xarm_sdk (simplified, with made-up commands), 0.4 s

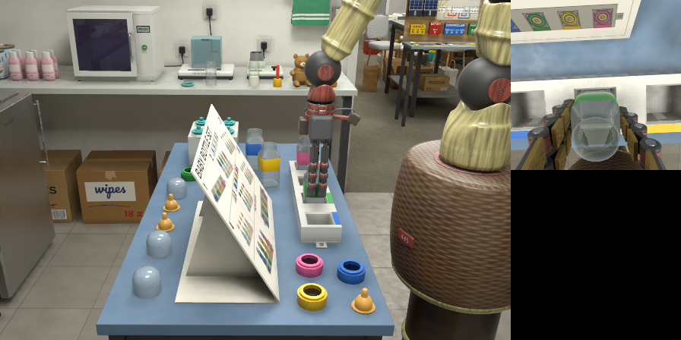R 401 -116 85, 1 0 -100, -35 -94 0, 53. Base. Camera 924 867 578, -32 -86 -39, -94 35 1
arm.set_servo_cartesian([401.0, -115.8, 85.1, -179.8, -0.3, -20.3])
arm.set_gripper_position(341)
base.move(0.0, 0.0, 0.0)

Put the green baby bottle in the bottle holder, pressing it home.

arm.set_servo_cartesian([401.0, -115.9, 85.7, -179.8, -0.2, -20.3])
arm.set_gripper_position(426)
